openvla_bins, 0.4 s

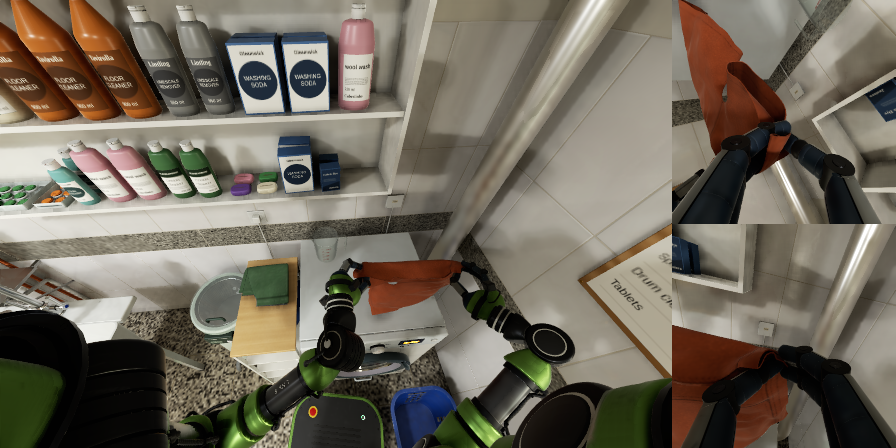R 373 128 652, 1 -63 78, 95 -24 -20, 0, tips 0 -9 143, 12 3 146, -12 2 145. L 69 125 634, 44 -28 86, -55 -84 1, 0, tips 0 2 144, 12 -1 147, -12 -5 147. Base. Head 5 48. Camera 1823, 0 -67 -74

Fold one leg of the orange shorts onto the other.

128 128 128 128 128 128 0 128 128 128 128 128 128 128 128 128 128 128 128 128 128 128 0 128 128 128 128 128 128 128 128 128 128 128 128 128 128
